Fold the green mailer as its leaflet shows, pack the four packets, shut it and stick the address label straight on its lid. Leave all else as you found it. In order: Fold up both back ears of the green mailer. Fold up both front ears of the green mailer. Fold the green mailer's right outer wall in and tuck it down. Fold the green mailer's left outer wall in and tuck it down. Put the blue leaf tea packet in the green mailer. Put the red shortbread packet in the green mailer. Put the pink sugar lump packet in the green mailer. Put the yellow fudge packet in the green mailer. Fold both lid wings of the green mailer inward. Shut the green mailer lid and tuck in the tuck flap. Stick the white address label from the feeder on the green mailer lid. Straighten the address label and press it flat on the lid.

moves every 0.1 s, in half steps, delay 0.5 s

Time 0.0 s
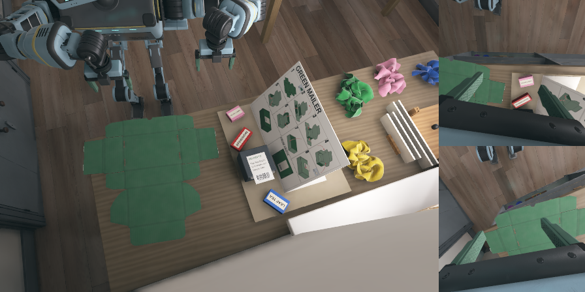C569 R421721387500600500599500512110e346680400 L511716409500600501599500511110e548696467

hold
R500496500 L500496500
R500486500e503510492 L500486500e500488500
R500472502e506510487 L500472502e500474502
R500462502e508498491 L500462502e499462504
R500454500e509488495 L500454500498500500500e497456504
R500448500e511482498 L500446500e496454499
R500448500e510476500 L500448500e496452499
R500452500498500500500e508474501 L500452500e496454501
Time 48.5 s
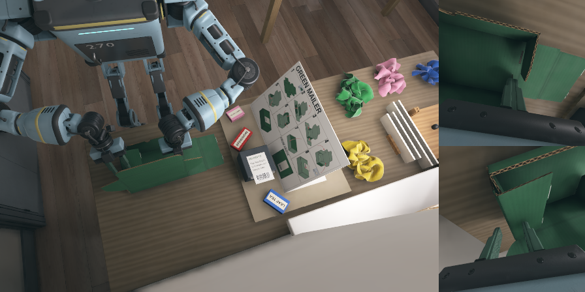C569 R429753318532582453593483533041e335702348 L478761338503600493595499530000e536699391

R502508502504500503500
R504508501508500503500
R506510501509500506500
R506512501507502505500
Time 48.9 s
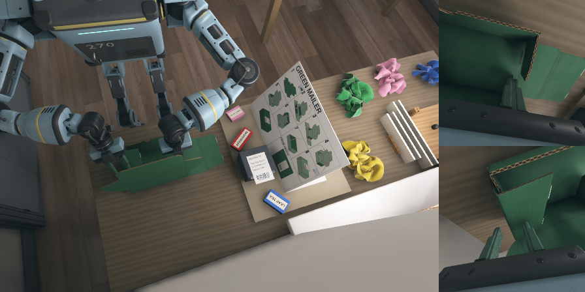C569 R429753318531583453593483533041e335702348 L478761338503600493595499530000e536699391

R502516500503502505500
R498520498501500504500
R498524498499500506500
R498530498499500508500
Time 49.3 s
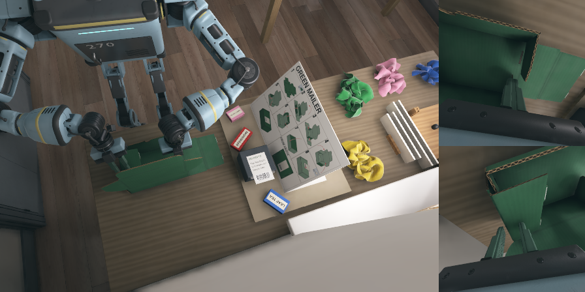C569 R430753319531584456593483532028e336702347 L478761338503600493595499530000e536699391

R498534498501500508500
R500502498500500500500
hold
R501504496
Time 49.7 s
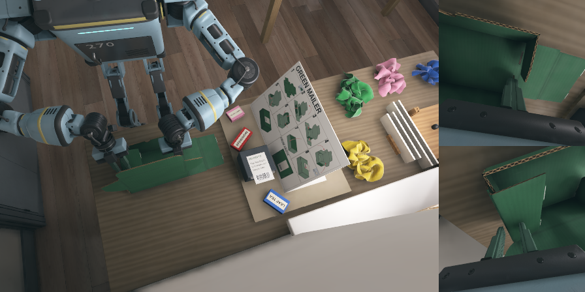C569 R431753319529586457594485532028e338701347 L478761338503600494595499530000e536699391

hold
hold
hold
L500498500500510500500
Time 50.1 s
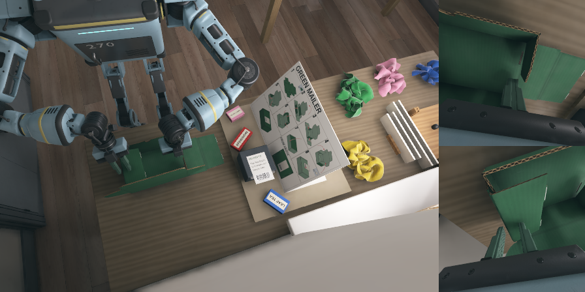C569 R431752319529585456593485532028e338702347 L478761338503600494595499530000e536699391

L500496500500520500500
L500492500502528498500
L500490500502532498500
L498490500502536498500
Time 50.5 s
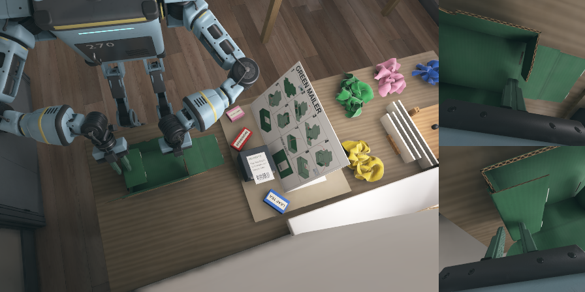C569 R431752319529585456593485532028e338702347 L478761338503600494595499530000e536699391

L500492500502536500500
L500490500502536500500
L500488500502536498500
L500490500502536498500
